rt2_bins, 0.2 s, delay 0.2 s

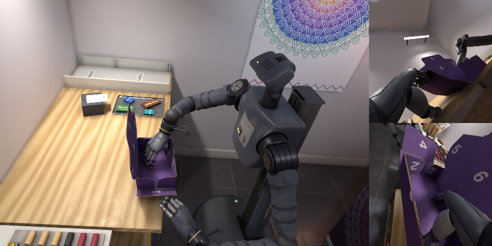R 484 -51 865, 2 1 -100, 70 71 3, 96, tips 16 -11 122, 22 106 124, 4 108 125, -13 107 122, -28 103 103. L 466 240 902, 56 -71 -43, -22 37 -90, 69, tips 15 -5 125, 21 -88 126, 4 -90 126, -12 -90 121, -28 -91 108. Base. Camera 587 858 1834, -18 -76 -62, -98 15 9

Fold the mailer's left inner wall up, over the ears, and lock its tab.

0 128 128 128 128 128 128 21 128 128 128 128 128 128 128 127 128 128 128 128 128 128 128 142 108 143 139 126 108 70 128 128 128 128 127 127 128 128 128 128 128 128 128 128 128 128 128 128
